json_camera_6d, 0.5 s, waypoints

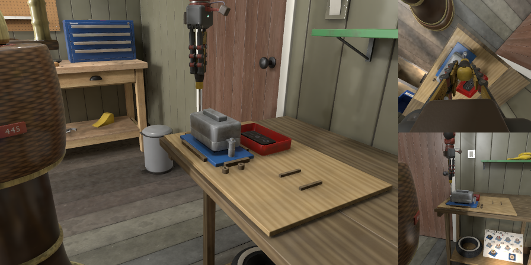R 3 -210 918, 0 94 34, 41 -31 86, 31. Base. Camera 377, 0 -94 -34
{"arm": {"position": [0.003, -0.210, 0.918], "rotation": [-0.911, -0.140, 0.388, 0.413, -0.313, 0.856], "gripper": 0.031}, "base": [0.000, 0.000, 0.000]}

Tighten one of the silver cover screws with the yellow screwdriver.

{"arm": {"position": [0.002, -0.203, 0.921], "rotation": [-0.911, -0.137, 0.390, 0.413, -0.318, 0.853], "gripper": 0.022}, "base": [0.000, 0.000, 0.000]}
